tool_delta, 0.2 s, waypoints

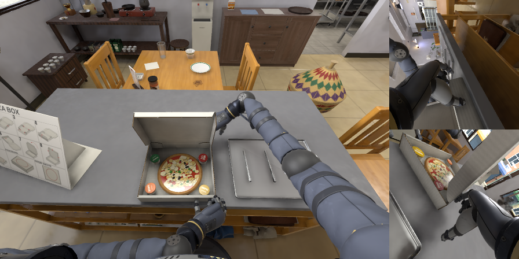R 75 587 447, -24 97 6, -87 -18 -46, 67, tips 15 -12 123, 16 96 126, 6 44 74, -10 40 66, -21 39 59. L 54 606 162, -4 62 78, -100 0 -5, 52, tips 16 -1 124, 15 -92 125, 6 -43 74, -10 -40 66, -21 -39 59. Base. Camera 639, 0 77 64, 100 0 0

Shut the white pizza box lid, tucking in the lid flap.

R500502496511475494501t500500500i502503499m500500500r500500500l500499500 L499500501502499501498t496499500i499499500r500500500l501500500
